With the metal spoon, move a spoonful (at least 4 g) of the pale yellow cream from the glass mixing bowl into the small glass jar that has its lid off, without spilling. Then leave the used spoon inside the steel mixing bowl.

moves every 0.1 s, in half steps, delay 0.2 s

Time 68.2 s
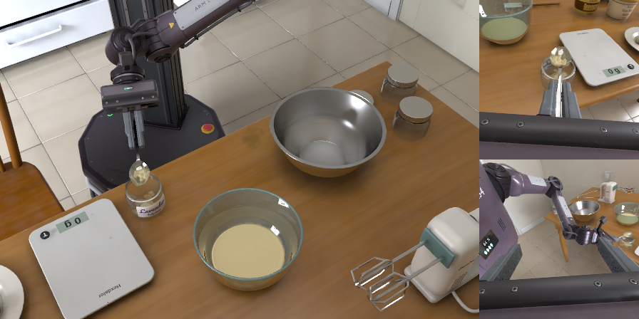C549 R374616503595530490487509401110e287635574 L445697428516549414402500481007e512637495

hold
hold
hold
L498496504508500501500
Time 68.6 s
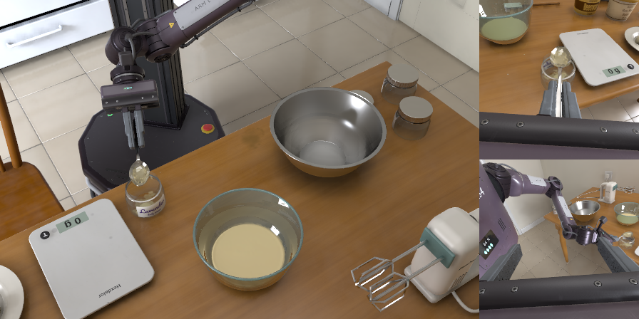C549 R374616503595530490487509401110e287635574 L445697428516549414402500481007e512637495

L498492504517500504500e534540557
L500490504519500504500e529550565
L500488502517502504500e512558563
L502490500517502504500e496566561
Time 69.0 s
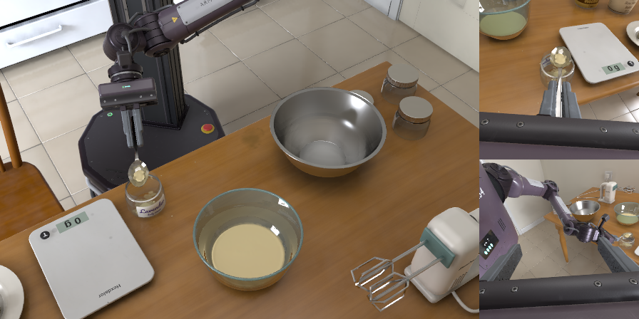C549 R375616504595530490487509401110e287635574 L444696428515559420402500481007e516644504

L500488498516500502500
L500488498518500502500
L502486496522500504500
L507486493525498506500
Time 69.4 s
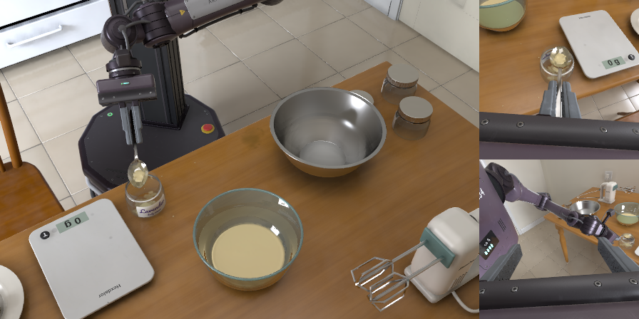C549 R375616503595530490487509401110e287635574 L444695428513568428402500482007e512660517

L509484493527498505500
L509484489533498505500
L509486485541498508500
L506486481547498509500
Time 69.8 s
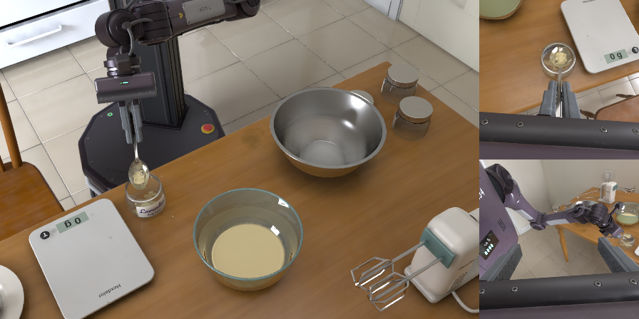C549 R375616504595530490487509401110e287635574 L445692426510583446402500482007e486677527

L504488480547498509500
L504488478545500508500
L506490477541500508500
L504492481533500507500
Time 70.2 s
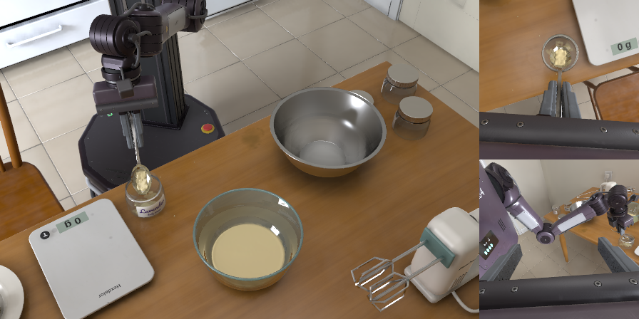C549 R374616503595530490487509401110e287635574 L446690422504598479402500482007e460674513

L505494485522500504500
L503496494512498503500
hold
L502498502
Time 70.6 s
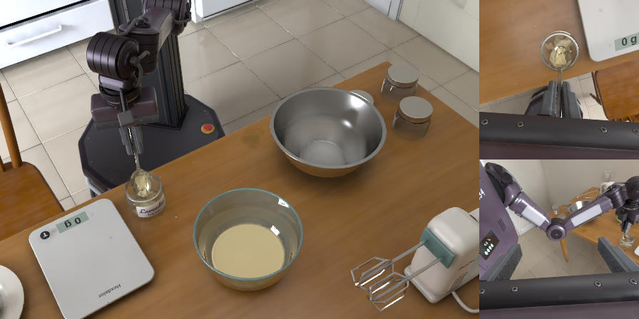C549 R374616503595530490487509401110e287636574 L446690418500600498402500481007e456667503

hold
hold
hold
hold
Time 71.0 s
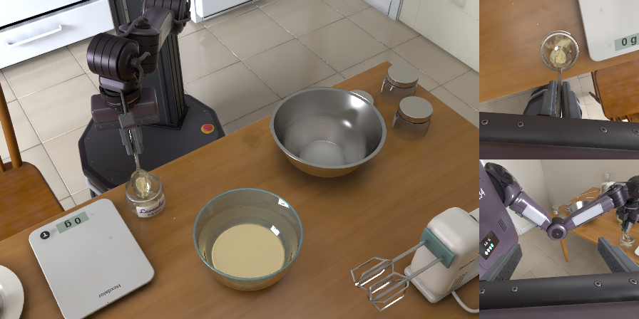C549 R374616504595530490487509401110e287636574 L446690418500600498402500481007e456667503

L504500500
hold
hold
hold
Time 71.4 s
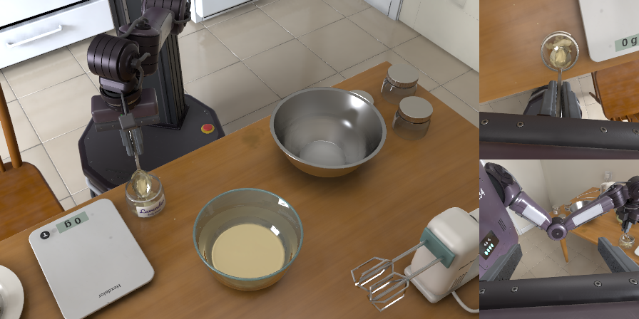C549 R374616503595530490487509401110e287636574 L447690418500600498402500481007e456667503

hold
hold
hold
hold
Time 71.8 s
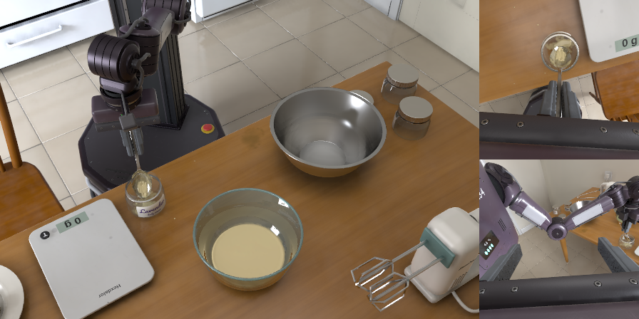C549 R374616503595530490487509401110e287636574 L447690418500600498402500481007e456667503

hold
hold
hold
hold
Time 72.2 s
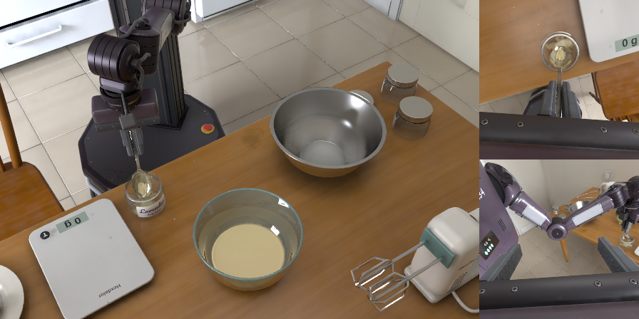C549 R374616503595530490487509401110e287636574 L447690418500600498402500481007e456667503

hold
hold
hold
hold
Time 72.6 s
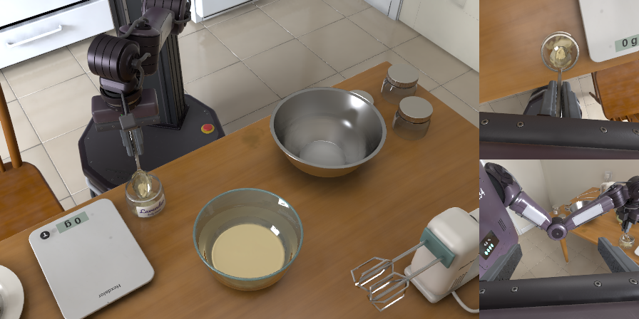C549 R374616503595530490487509401110e287636574 L447690418500600498402500481007e456667503

hold
hold
hold
hold
